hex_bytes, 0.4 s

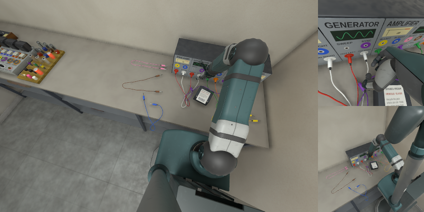R 320 781 593, -46 88 12, 79 35 50, 14, tips 17 27 107, 17 68 108, 7 43 74. Base. Camera 1756, 0 91 41, 100 0 0

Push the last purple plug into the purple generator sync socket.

7BF8268E175269B4F4D93800800800800800800800800800800800800
